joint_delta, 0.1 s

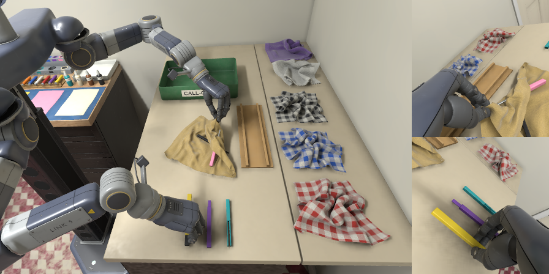R joints 77 76 -84 103 66 -64 21, 500 -331 23, -1 0 -100, 100 10 -1, 7, tips 15 37 124, 20 59 125, 5 59 125, -12 55 121, -28 56 109. L joints 36 89 -88 91 72 -45 36, 581 29 89, 9 -25 -96, -86 46 -20, 0, tips 17 -40 125, 23 -53 127, 8 -50 126, -12 -47 122, -27 -49 109. Torso joints 561. Base. Camera 602 -637 641, -7 71 -70, 100 4 -7

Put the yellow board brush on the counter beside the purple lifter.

R501494495499493504499493t499519493i500487495m499494497r500499500l500500500 L500500500500500500499501t504460477i496526487m497511494r500499499l500500500
